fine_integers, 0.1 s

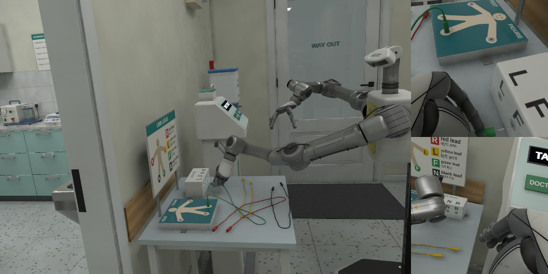R 525 -193 276, 0 42 -91, 100 0 0, 104, tips 9 -10 133, 25 112 135, 6 113 135, -11 113 131. L 856 87 40, 53 -24 -82, 11 -93 34, 0, tips 18 -40 122, 20 -60 123, 7 -48 68, -11 -47 60. Base. Camera 392 1563 652, 31 -92 -23, -95 -30 -8
52523,-19345,27605,-19832,-19782,-4444,10370,876,-999,13307,2486,11226,13491,648,11269,13534,-1136,11310,13134,85587,8749,3956,27167,2899,7508,0,1795,-4006,12200,1960,-6034,12327,740,-4832,6754,-1099,-4656,6026,0,0,0

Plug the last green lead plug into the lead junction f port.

52499,-19305,27631,-19824,-19782,-4451,10370,877,-993,13308,2491,11222,13493,655,11266,13535,-1140,11305,13136,85595,8781,3972,27160,2854,7564,0,1945,-5856,11350,2210,-4384,11427,740,-4883,6701,-1098,-4709,5977,0,0,-1
